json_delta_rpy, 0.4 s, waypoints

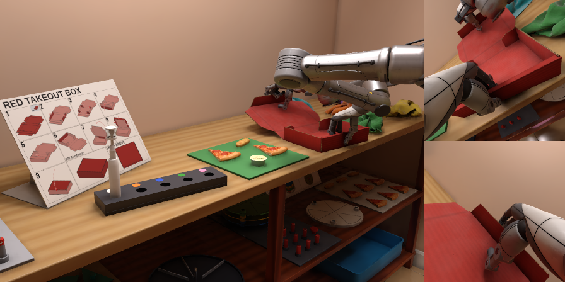R 775 -188 981, 56 -1 -83, 82 18 55, 31, tips 15 19 122, 16 85 125, 6 47 79, -11 44 72. L 411 -68 904, 0 0 -100, -98 20 0, 4, tips 17 -42 132, 26 -60 134, 7 -63 134, -11 -65 131. Base. Camera -83 1408 1360, 57 -76 -30, -80 -60 0

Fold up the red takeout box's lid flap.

{"right": {"position": {"x": -4.0, "y": -28.0, "z": 5.0}, "rotation": {"roll": 0.0, "pitch": 0.9, "yaw": -4.6}, "grip": 0.13, "thumb": {"thumb_x": -0.3, "thumb_y": -0.6, "thumb_z": 0.5}, "index": {"index_x": 2.7, "index_y": -15.9, "index_z": -6.4}, "middle": {"middle_x": 1.0, "middle_y": 0.0, "middle_z": 2.0}, "ring": {"ring_x": 0.2, "ring_y": -0.2, "ring_z": -0.6}}, "left": {"position": {"x": 3.0, "y": 1.3, "z": -2.1}, "rotation": {"roll": 0.2, "pitch": 0.6, "yaw": 0.8}, "grip": 0.00, "thumb": {"thumb_x": 6.2, "thumb_y": -34.0, "thumb_z": -18.2}, "index": {"index_x": -3.7, "index_y": 14.4, "index_z": -6.6}, "middle": {"middle_x": -0.5, "middle_y": 7.3, "middle_z": -3.0}, "ring": {"ring_x": 0.1, "ring_y": 9.0, "ring_z": -2.4}}, "base": {"forward": 0.2, "left": 0.1, "turn_left": 0.0}}
